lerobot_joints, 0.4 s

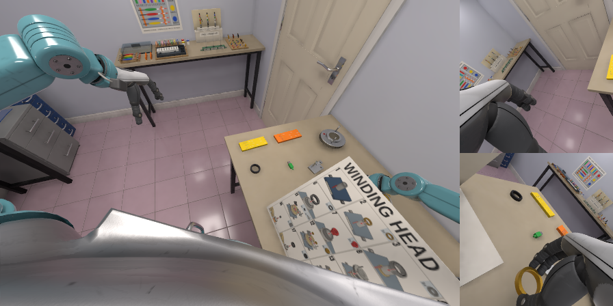R joints 55 64 -87 85 106 -27 -49, 443 -338 75, 0 -1 -100, 65 76 -1, 40, tips 16 20 124, 24 76 125, 6 75 125. L joints 54 82 -40 128 67 -75 45, 420 349 362, 0 0 -100, -100 0 0, 96, tips 15 12 123, 21 -106 124, 4 -106 125. Torso joints 420. Base. Head 14 55. Camera 106 17 666, 56 14 -82, 24 -97 0
{"right_j1.pos": 55.1, "right_j2.pos": 64.0, "right_j3.pos": -86.7, "right_j4.pos": 85.1, "right_j5.pos": 106.3, "right_j6.pos": -27.5, "right_j7.pos": -48.9, "right_grip.pos": 42, "right_thumb_x.pos": 15.5, "right_thumb_y.pos": 20.0, "right_thumb_z.pos": 124.0, "right_index_x.pos": 23.7, "right_index_y.pos": 75.5, "right_index_z.pos": 125.4, "right_middle_x.pos": 6.2, "right_middle_y.pos": 75.4, "right_middle_z.pos": 125.1, "left_j1.pos": 53.8, "left_j2.pos": 81.6, "left_j3.pos": -39.8, "left_j4.pos": 128.3, "left_j5.pos": 67.1, "left_j6.pos": -75.2, "left_j7.pos": 45.2, "left_grip.pos": 100, "left_thumb_x.pos": 15.2, "left_thumb_y.pos": 12.0, "left_thumb_z.pos": 123.1, "left_index_x.pos": 21.2, "left_index_y.pos": -105.7, "left_index_z.pos": 124.2, "left_middle_x.pos": 4.1, "left_middle_y.pos": -106.2, "left_middle_z.pos": 125.3, "t1.pos": 420.2, "forward.pos": 0.0, "left.pos": 0.0, "turn_left.pos": 0.0, "pan.pos": 14.0, "tilt.pos": 54.8}

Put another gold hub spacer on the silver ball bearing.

{"right_j1.pos": 67.6, "right_j2.pos": 71.1, "right_j3.pos": -86.8, "right_j4.pos": 100.3, "right_j5.pos": 86.5, "right_j6.pos": -34.7, "right_j7.pos": -14.3, "right_grip.pos": 27, "right_thumb_x.pos": 15.7, "right_thumb_y.pos": 31.1, "right_thumb_z.pos": 121.8, "right_index_x.pos": 22.9, "right_index_y.pos": 69.9, "right_index_z.pos": 124.6, "right_middle_x.pos": 6.3, "right_middle_y.pos": 70.0, "right_middle_z.pos": 123.8, "left_j1.pos": 53.8, "left_j2.pos": 81.7, "left_j3.pos": -39.8, "left_j4.pos": 128.3, "left_j5.pos": 67.1, "left_j6.pos": -75.1, "left_j7.pos": 45.1, "left_grip.pos": 100, "left_thumb_x.pos": 15.2, "left_thumb_y.pos": 12.0, "left_thumb_z.pos": 123.1, "left_index_x.pos": 21.2, "left_index_y.pos": -105.7, "left_index_z.pos": 124.2, "left_middle_x.pos": 4.1, "left_middle_y.pos": -106.2, "left_middle_z.pos": 125.3, "t1.pos": 420.2, "forward.pos": 0.0, "left.pos": 0.0, "turn_left.pos": 0.0, "pan.pos": 14.0, "tilt.pos": 54.8}
